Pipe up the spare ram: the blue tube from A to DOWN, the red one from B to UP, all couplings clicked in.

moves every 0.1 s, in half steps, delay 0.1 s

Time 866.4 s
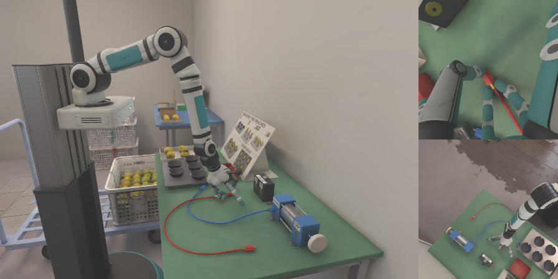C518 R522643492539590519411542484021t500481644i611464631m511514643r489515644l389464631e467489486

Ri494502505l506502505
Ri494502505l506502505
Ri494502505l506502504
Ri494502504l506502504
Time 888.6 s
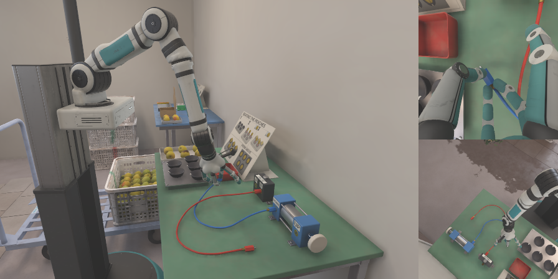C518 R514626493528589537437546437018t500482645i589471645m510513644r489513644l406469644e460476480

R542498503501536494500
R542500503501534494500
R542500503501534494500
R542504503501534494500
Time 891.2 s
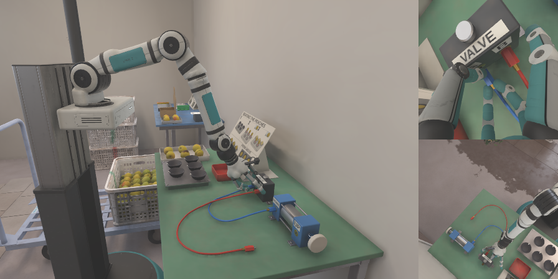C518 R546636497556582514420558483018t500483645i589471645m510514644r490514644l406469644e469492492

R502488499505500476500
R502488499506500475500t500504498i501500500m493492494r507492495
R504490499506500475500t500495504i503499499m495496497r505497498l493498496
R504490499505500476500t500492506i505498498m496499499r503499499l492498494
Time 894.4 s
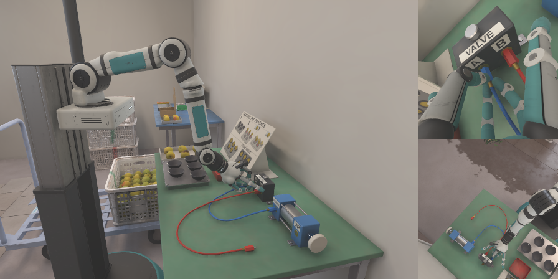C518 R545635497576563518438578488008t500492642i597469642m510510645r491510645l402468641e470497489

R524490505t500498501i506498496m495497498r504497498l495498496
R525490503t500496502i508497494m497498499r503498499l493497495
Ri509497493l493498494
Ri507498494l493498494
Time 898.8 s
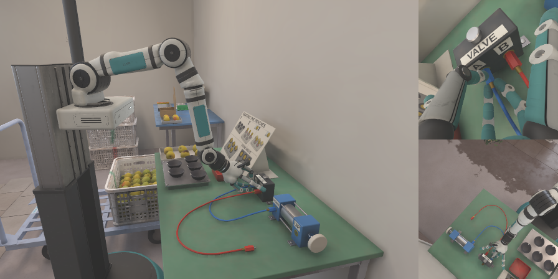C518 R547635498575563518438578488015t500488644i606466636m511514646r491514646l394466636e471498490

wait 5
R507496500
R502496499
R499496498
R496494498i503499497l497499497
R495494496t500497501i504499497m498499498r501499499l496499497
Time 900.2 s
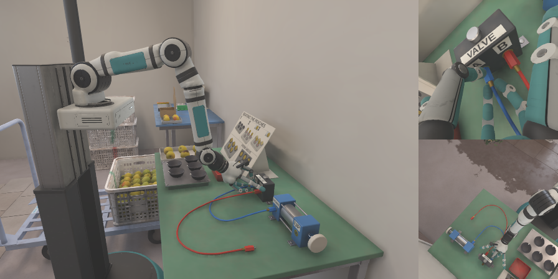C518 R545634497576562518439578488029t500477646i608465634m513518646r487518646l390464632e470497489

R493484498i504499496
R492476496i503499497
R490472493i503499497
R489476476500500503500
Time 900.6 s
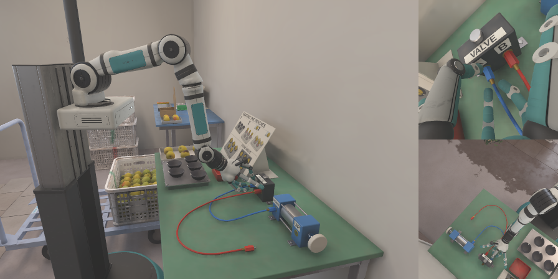C518 R544631497576562518439578488038t500473647i610465632m516522647r484522647l387464629e469493488

R488484454499500506500
R484486427497500510500
R481486406497500515500
R478488396497500515500
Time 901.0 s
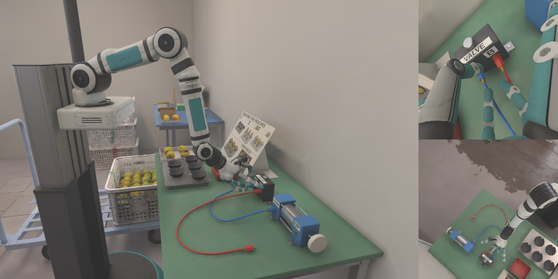C518 R541627485573566517435575487039t500473647i611464631m516522647r484522647l387464629e465488479

R479492393497500515500
R480496395495502516500
R480496395495502516500
R480496395497500515500
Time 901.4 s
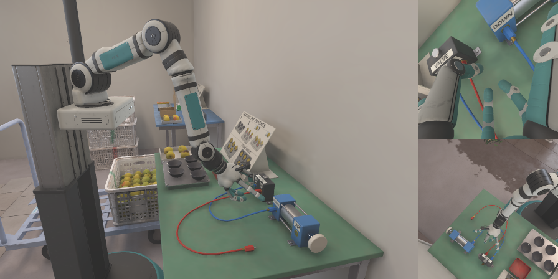C518 R537626462565575515427566485039t500473647i611464631m516522647r484522647l387464629e460485466

R479496393497500515500
R479498393496502518500
R478500396496502518500
R478504396495500516500
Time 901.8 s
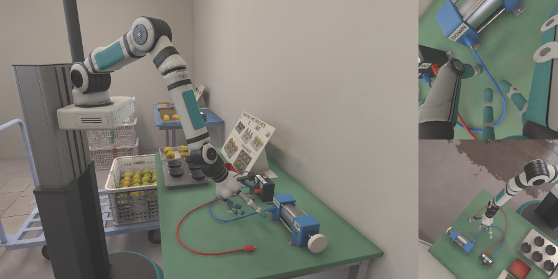C518 R533626438555583513419556484039t500473647i611464631m516522647r484522647l387464629e454486456

R480508397495500516500
R480514405497502515500
R481518416495502514500
R486516438496500511500
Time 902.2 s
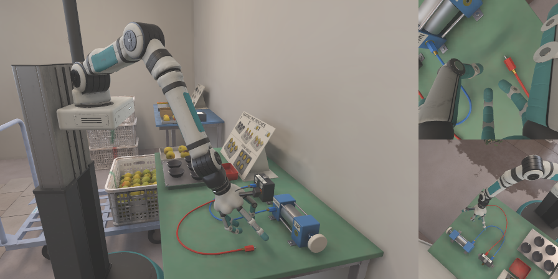C518 R529629416545589510413546483039t500473647i611464631m516522647r484522647l387464629e451493447

R491510462
R495502484
hold
R500496503498500501500
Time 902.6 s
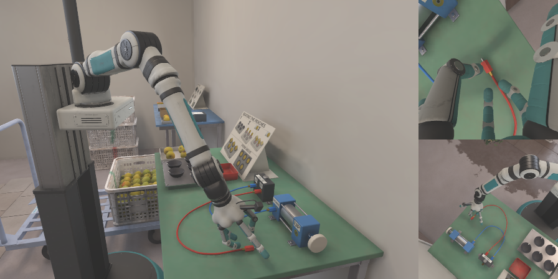C518 R527632409542590509412543482039t500473647i611464631m516522647r484522647l387464629e451496445

hold
R497498502
R500500503
R510506507500504500500
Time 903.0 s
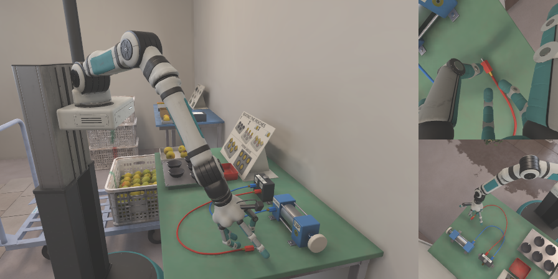C518 R527632409542591509411542482039t500473647i611464631m516522647r484522647l387464629e451496445

R520514513498506501500t500502500i502499498m499498500r501498500
R518522511t500504498i501499499m498497498r502496498l501500501
R512528509t500502500i501499498m499498500r501498500l500499500
R504532505t500502499m499498499r502498499
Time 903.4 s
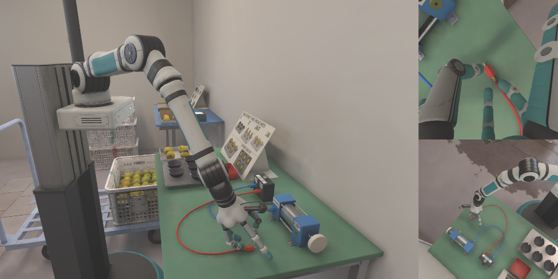C518 R531636411541591507410542484034t500476646i612464630m515520646r485520646l387464629e454501447

R501530502t500507497i499501501m496495497r504495497l503501503
R498526501t500502500i503499497m499499500r501498500l500501500
R497522502t500501500i503499497m499499500r501499500
R498512501t500506497i501500499m496495498r504495498l501500501
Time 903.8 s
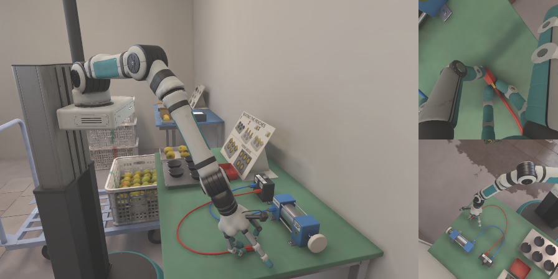C518 R531642411541591507410542484026t500479645i609464633m513517645r487517645l389464631e455507446

Rt500499501i503499497m501501502r500502502l498499498
Rt500501502i504499496r498504503
Rt500501500i504499496m500501501r501501501l498499498
Rt500509495i501500499m496495497r505495497l501500501
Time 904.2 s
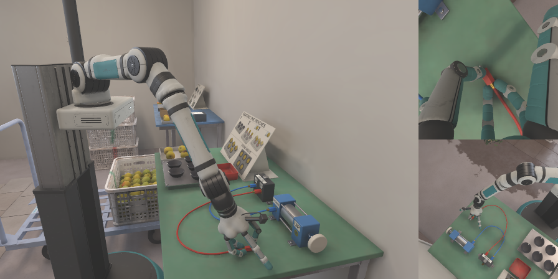C518 R532643411541591507411542484022t500480646i609465633m511515645r488514645l389464631e455507446

Rt500515490i497501502m492490493r508490493l505502504
Ri495501504l507502506
Rt500516491i496501503m492490494r508490493l506502505
Ri498501502l506502505
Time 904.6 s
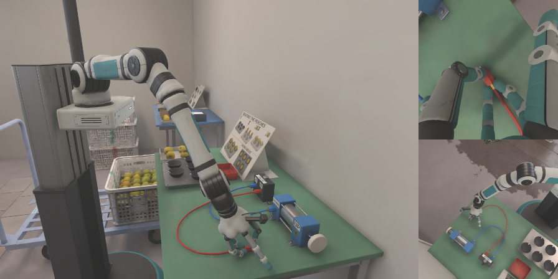C518 R532643411541591507411542484019t500482644i602467638m511513644r489513644l394466635e455507446

Ri499501501
hold
R497500502
hold
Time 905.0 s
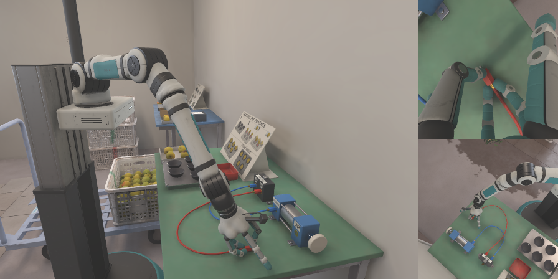C518 R532643411542591507411542484018t500482645i601468639m510513644r489513644l399467640e455507446

hold
R497486502i499500501l501500501
R497466502
R498452501
R497454502
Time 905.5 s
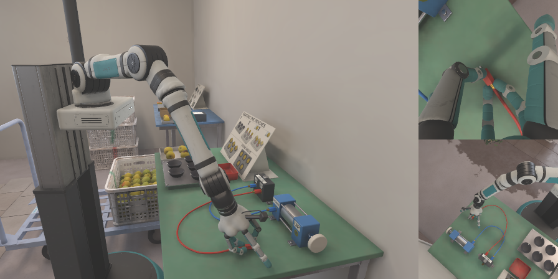C518 R532639411541591507411542484018t500482645i600468640m510513644r489513644l401468641e454502447

R498468501
R498486501
hold
hold
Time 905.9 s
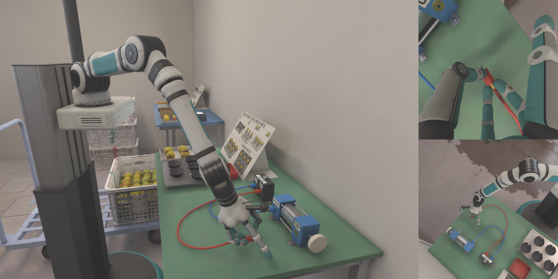C518 R532634411541591507411542484018t500482645i600468640m510513644r489513644l402468641e453499447

R510478503502500499500
R528460507502498496500
R557460512502496489500
R578476516503494485500
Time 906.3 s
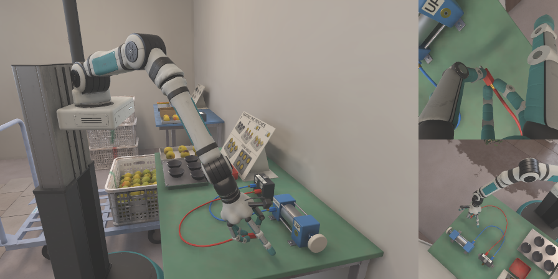C518 R536629412543590508412544484019t500482645i600468640m510513644r489513644l402468641e454498449

R581504517503494485500
R571526514502496486500
R546534510503496490500
R525528506501498494500
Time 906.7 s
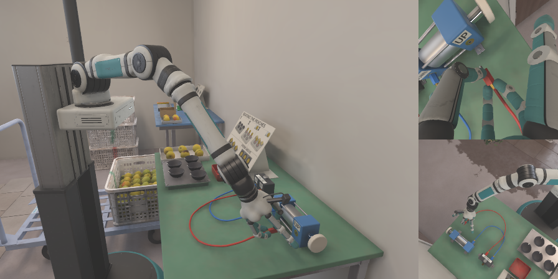C518 R553631415551585512417553481019t500482645i600468640m510513644r489513644l402468641e458510450

R510516503
R501504502500500497500
hold
hold
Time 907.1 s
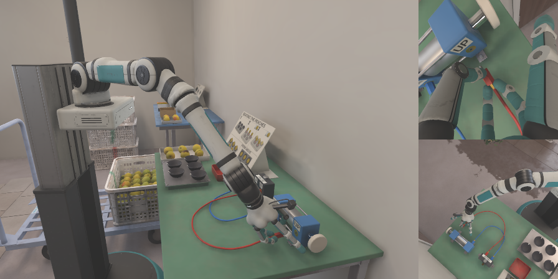C518 R555634415553584513418554481019t500482645i600468640m510513644r489513644l402468641e458514450

R513502507
R530508513
R535508513
R530504510499500498500
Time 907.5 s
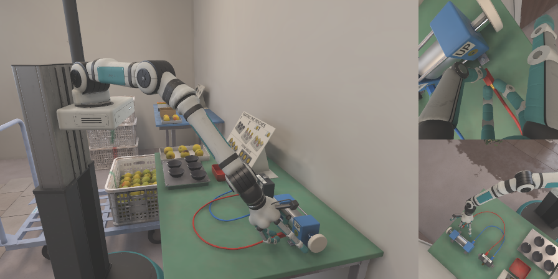C518 R559636417553584513418554481019t500482645i600468640m510513644r489513644l402468641e460519452

R523500507
R515498506
R511496504
R508498504499500498500
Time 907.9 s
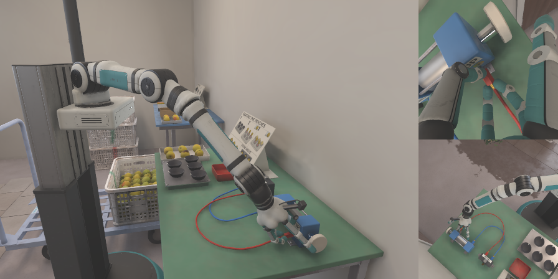C518 R564636418553584513419555481019t500482645i600468640m510513644r489513644l402468641e461523453

R502496503501500492500
R500492503504500482500
R498490501506500478500
R498486501505500476500
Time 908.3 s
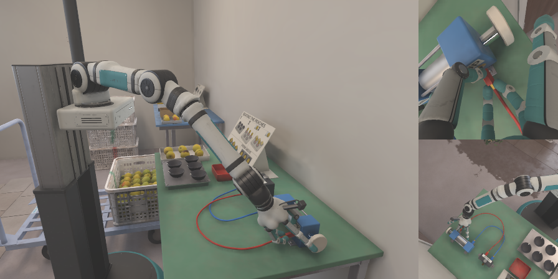C518 R565636418560579514423561482019t500482645i600468640m510514644r490514644l402468641e460522452

R498484501505500476500t500508495r508491494
R502488503505500476500t500497503m495495497r506495497l498500498
R504492502505500476500t500492506i502499498m497499500r504499500l496499497
R504492502503500478500t500494504i503499498m496499499r504498499l495499496
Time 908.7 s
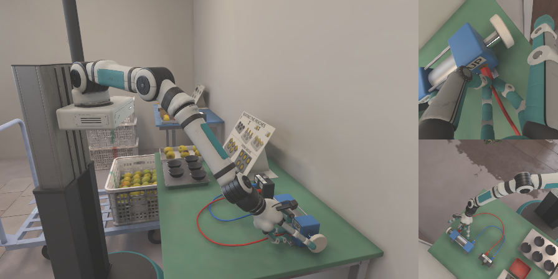C518 R564634418571568517434573485008t500494639i600468640m511511644r490511643l403468642e458522449

R508492504503498485500t500494504m498500500r502500500l493498495
R511492504t500496503m498500500r502499500l495498497
R505494504500500497500t500495503i503499497m499500500r501499500l495498496
R500498503t500493502i507498494m501501500r498501500l493498495
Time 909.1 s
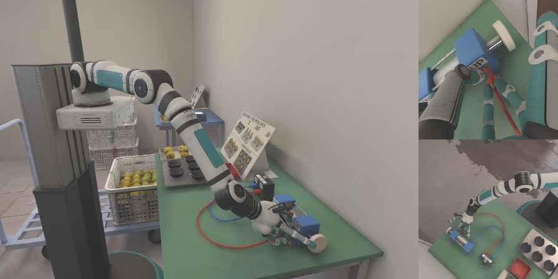C518 R565633418576562518440578486018t500486644i603467638m511515646r490516646l399467639e458523449

R497506502t500492502i508497493m502503501r497503501l493498494
R494512502t500499502i510497491m501501501r498501501l490497492
R493510500t500503501r499501501
Rt500505500i505498495
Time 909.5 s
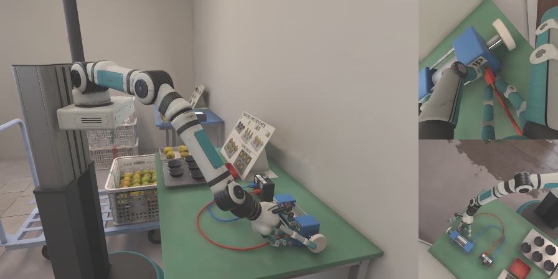C518 R564635418577562518440579486026t500480647i608465633m513517647r487518647l390464632e457524448

Rt500502499m498498499r501498499
Rt500507496i502499498m495493496r505493496l502501502
R500494503t500502500i504499496m498497500r502497500l500500499
R502494503m498497501r502498501l499500499
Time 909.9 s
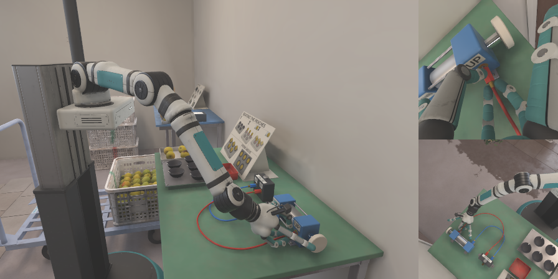C518 R564636418577561518440579486016t500487644i609465633m510514645r489514645l388464630e457524448

R505492504t500502499i503499497m498498498r502498499l500499500
R506492505t500510493i500500499m494492493r506492494l504501503
R511492504t500515489i497501503m491487490r509488490l506502505
R514492505t500511492i495502504l506502505
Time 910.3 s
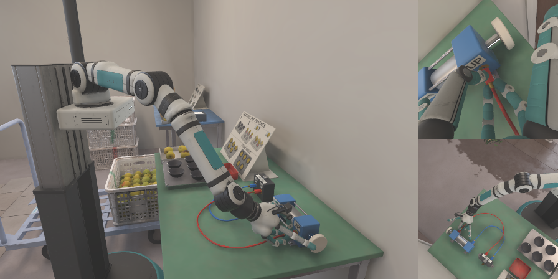C518 R565635418577562518440579486011t500492642i607465634m510512644r490513645l390464632e458524449

R515490506t500505497i496501503m493492495r506493495l506502505
R516488508t500500501m495495497r504496498l506502505
R517490509t500496503i498500501m497498499r502498500l506502504
R517490509t500494503i500500499m498499499r501499500
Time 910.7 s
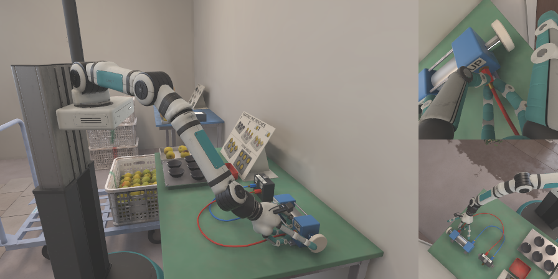C518 R565634418576562518439578486012t500492642i603467638m510513645r490514644l397467638e458524449

R516494508t500496502i502500499m499498500r500498500l500500499
R516496508i502500499l497499498
R514500509i501500499m498496499l496499497
R513500510i502499498l497499498
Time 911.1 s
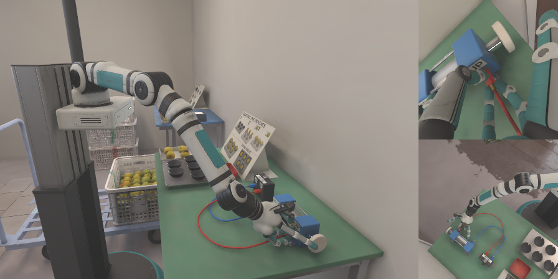C518 R566634418576562518439578486019t500488644i604466637m511517646r490518646l398467637e458525449

Rt500501499i501499499m497494498r502494498l499500499
Rt500502498i499500500m496493497r503494497l500500501
Rt500503498i497501502r504493497l501500501
Rt500503499i497501502m495492497l503501502
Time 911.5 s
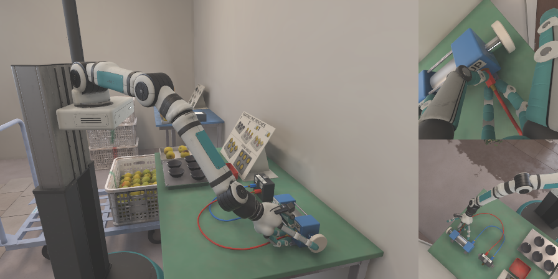C518 R566635418576562518439578486018t500489643i603466637m511517646r488517646l396466636e458525449

Rt500503499i498501502m495492496r505493496l502501501
Ri497501502m494491496r505492496l503501502
Rt500502499
R512492509t500503498i497501502m493490495r506492495l503501502
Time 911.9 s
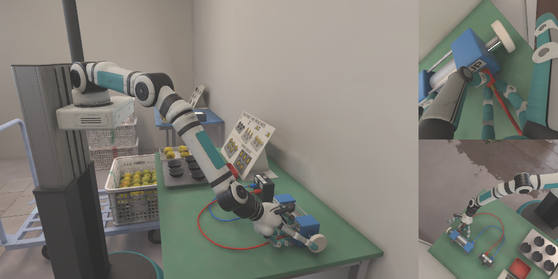C518 R566635418576562517439578486015t500492642i600467639m511516645r488516646l399467639e458526449

R513490510i497501502l503501502
R511488512t500503498m492489495r507491495l503501502
Rt500504498i497501502m492489494r507491495l503501502
Ri497501502m491488493r508491494l503501502
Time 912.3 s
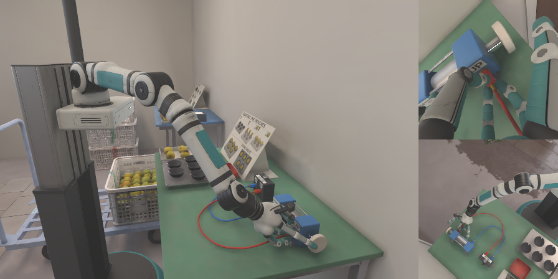C518 R566635418576562517439578486013t500494641i596469642m512516645r489515645l403469641e458525449

Rt500503498m490487493r508490494l503501502
Rt500504497i498501501m490487492r509490493l503501501
Ri498501501m489486492l502501501
Rt500505496i498501501m488486491r510489492l503501501
R512492513i497501501m488485491l503501501
Rt500505497l503501502
R512492516t500506496i497501501m490486492r509488492
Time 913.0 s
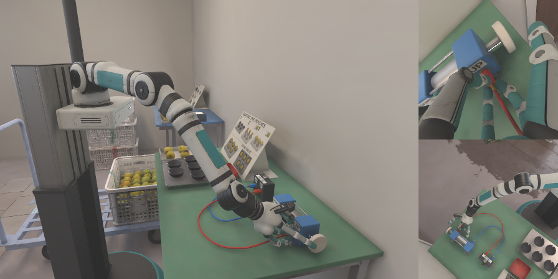C518 R566635418576562517439578486012t500495640i591471644m512516645r489514645l409471644e458525449

hold
R514492515l502500500
Rl501500500
hold
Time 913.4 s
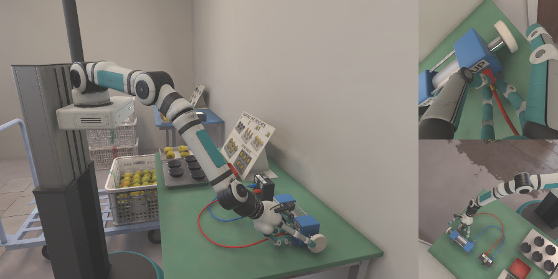C518 R566634419576562518439578486012t500495640i590471645m511516645r488513645l410472645e458524450

Rr510490492
hold
R512494509
hold
R512496509l502499501
hold
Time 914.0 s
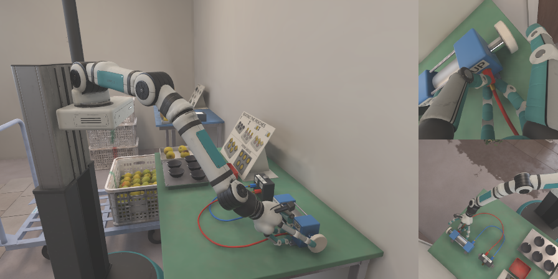C518 R567634419576562518439578486012t500495640i590471645m511516645r488513645l409472644e458525449

R512496509
hold
hold
R505496506
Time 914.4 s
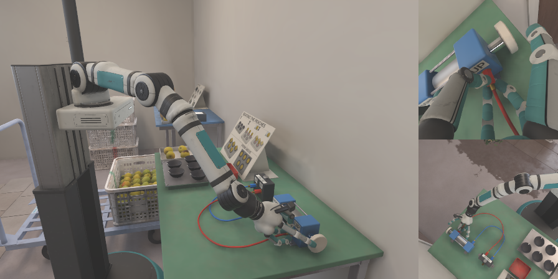C518 R567635419576562518440579486012t500495640i590471645m511516645r488513645l409472644e458525449

R499496506r511490492
R496496505
R494496505t500505496m493490494r508493494l501500500
R492494503t500502498m497497498r502498498l499500500
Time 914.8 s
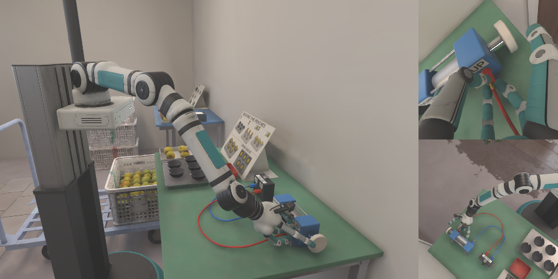C518 R566635419577562518440579486011t500494641i590471645m511514645r489512644l411471645e458524449

Rt500501499m500501500r499501500
R494494502t500499500m500502500r498502501
R492494503m500502500r498502501
R491490502t500498501m500501500r498502501
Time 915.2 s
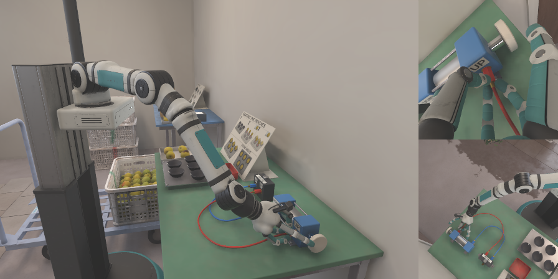C518 R565634419577561518440579486014t500493640i590471645m512516646r489514645l409471645e458523449

R492484499t500497501m501503500r497503501
R490474500t500488503i508497496m504506500r496507501l493498496
R487466500t500492503i511496494m501502500r499502501l489497494
R483458498t500489504i515495490m503504501r498504501l488496492
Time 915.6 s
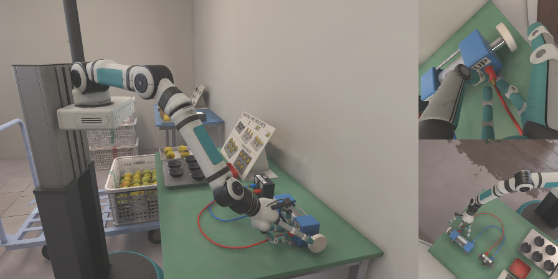C518 R563629418577561518440579486027t500484643i596469642m515520646r485518646l404469642e457517448

R478450497500500503500t500488503i514496490m504505501r497506501l490497493
R465434494498500511500t500486502i510497493m506508500r495509500
R454424492496500521500t500486501i506498495m507509500r494510500l494498495
R453426491493498528500t500489500i504498497m506508500r494508500l494498495
